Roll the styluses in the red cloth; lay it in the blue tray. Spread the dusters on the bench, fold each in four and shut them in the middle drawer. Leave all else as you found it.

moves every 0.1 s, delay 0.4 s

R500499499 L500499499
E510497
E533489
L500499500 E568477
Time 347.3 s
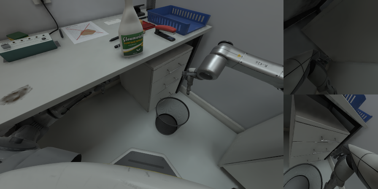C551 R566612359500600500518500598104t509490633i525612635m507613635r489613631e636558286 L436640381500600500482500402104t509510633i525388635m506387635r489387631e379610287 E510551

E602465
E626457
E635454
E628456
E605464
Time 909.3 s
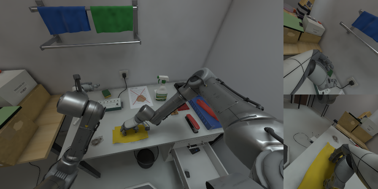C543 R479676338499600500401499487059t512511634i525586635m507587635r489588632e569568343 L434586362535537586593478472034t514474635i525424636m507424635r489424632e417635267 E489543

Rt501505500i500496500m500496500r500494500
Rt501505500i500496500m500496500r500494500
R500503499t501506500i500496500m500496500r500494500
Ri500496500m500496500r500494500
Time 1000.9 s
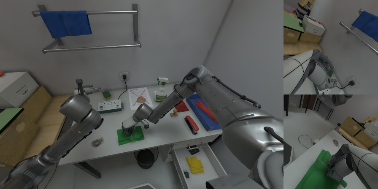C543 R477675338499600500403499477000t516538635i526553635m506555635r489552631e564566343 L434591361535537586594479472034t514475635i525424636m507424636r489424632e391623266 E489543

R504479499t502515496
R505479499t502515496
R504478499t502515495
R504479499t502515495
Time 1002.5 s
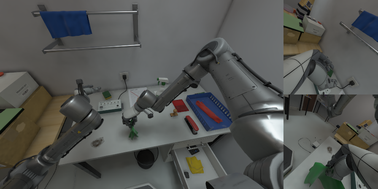C543 R481649338499600500403499476000t516538635i525553635m506555635r489552631e569540344 L434591362535537586594479472034t514475635i525424636m507424636r489424632e391623266 E489543

Rt502515495
Rt502515496
Rt502515496
Rt502515496
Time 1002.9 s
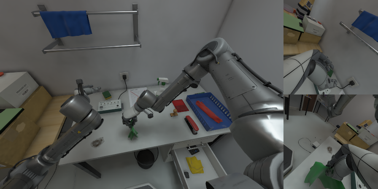C543 R481649338499600499403499476000t516537635i525553635m506555635r489552631e569540344 L434591361535537586594479472034t514475635i525424636m507424636r489424632e391623266 E489543

Rt502515495
Rt502515495
Rt502515495
Rt502515495
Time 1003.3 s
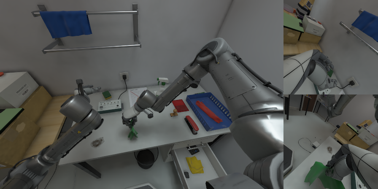C543 R481649338499600499403499476000t516537635i525553635m506555635r489552631e569540344 L434591361535537586594479472034t514475635i525424636m507424636r489424632e391623266 E489543

Rt502515495
Rt502515495
Rt502515495
R502499499t502515496
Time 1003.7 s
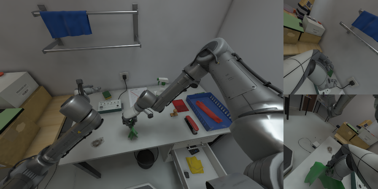C543 R481649338499600499403499476000t516537635i525553635m506555635r489552631e569540344 L434591361535537586594479472034t514475635i525424636m507424636r489424632e391623266 E489543

R513500495501501499500t502515496
R527500491t502515496
R537500488500502499500t502515495
R539500488500502499500t502515495
R539501488500502498500t502515495
R538501488500502498500t502515495
R537500487500502498500t502515495
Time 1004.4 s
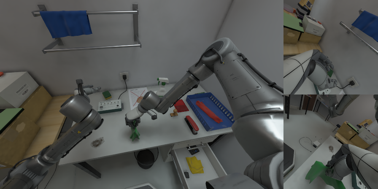C543 R488649336500600500403500477000t516537635i525553635m506555635r489552631e574539343 L434592361535537586593479472034t514475635i525424636m507424636r489424632e391622266 E489543

R538500487500502498500t502515495
R538501487500502498500t502515495
R538501488500502498500t502515496
R538501488500502498500t502515496
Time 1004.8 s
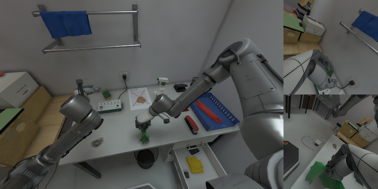C543 R504650331501600501402501481000t516537635i525553635m506555635r489552631e588539339 L434591362535537586594479472034t514475635i525424636m507424636r489424632e390623266 E489543

R538500488500502498500t502515496
R536502485500502498500t502515495
R534503483500501497500t502515495
R533504482500501497500t502515495
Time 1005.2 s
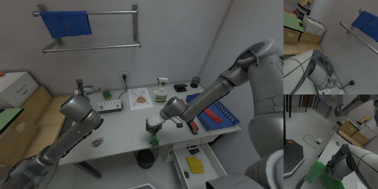C543 R519650326504600501401504484000t516537635i525552635m506555635r489552631e601538333 L434591362535537586594479472034t514475635i525424636m507424636r489424632e390623266 E489543

R533504482500502497500t502515495
R534505481500502497500t502515495
R534505482500501497500t502515495
R533505482500501497500t502515495
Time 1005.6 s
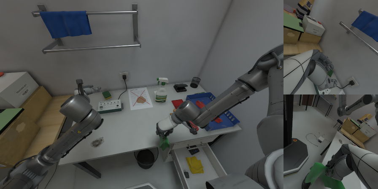C543 R534651321506600501401507486000t516537635i525553635m506555635r489552631e613536325 L434591362535537586594479472034t514475635i525424636m507424636r489424632e390623266 E489543

R533505482500502497500t502515496e522499475
R533504482500502497500t502515496e524499471
R533504481500502497500t502516495e522500470
R533504481500501497500t502515495e520499470
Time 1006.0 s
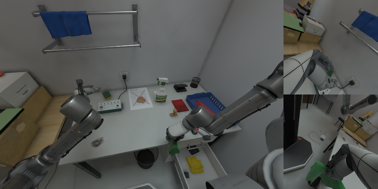C543 R548653314510600502401510488000t516537635i525552635m506555635r489552631e623535316 L434591362535537586594479472034t514475635i525424636m507424636r489424632e390623267 E489543

R533505482500501497500t502515495e518499470
R533508484500501497500t502515495e515497475
R534512488500500496500t502515495e510499482
R534515490500499496500t502515495
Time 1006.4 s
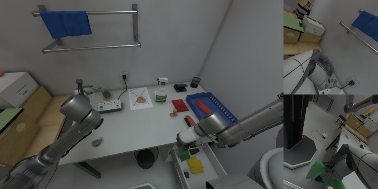C543 R562655307513599502401513491000t516537635i525553635m506555635r489552631e633535304 L434591362535537586594479472034t514475635i525424636m507424636r489424632e390622267 E489543

R533516490500499496500t502515495
R533516490501499496500t502515496
R533515490501499496500t502516496
R534515490500499496500t502516495
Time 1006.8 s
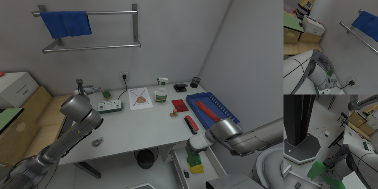C543 R576660301517599502402517491000t516537635i525552635m506555635r489552631e639534293 L434591362535537586594479472034t514475635i525424636m507424636r489424632e390623267 E489543

R534516490500499496500t502515495
R533516490500500496500t502515495
R533516489501500496500t502515495
R533515490501499497500t502515495
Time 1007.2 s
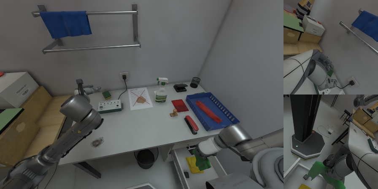C543 R591666298522598503403522490000t516538635i525553635m506555635r489552631e642535287 L434591362535538586594479472034t514475635i525424636m507424636r489424632e390623267 E489543

R534515490500499497500t502515495
R533517493501499496500t502515495
R532519495501499496500t502515495
R533520496501499496500t502515495
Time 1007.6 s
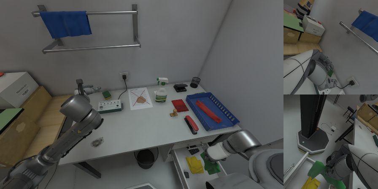C543 R605673294527596503404527490000t516537635i525552635m506555635r489552631e644537283 L434592362535538586594479472034t514475635i525424636m507424636r489424632e390623267 E489543

R533520498501499497500t502516496
R533521498501499497500t502516496
R532520498501498496500t502516495
R532520497501498496500t502515495
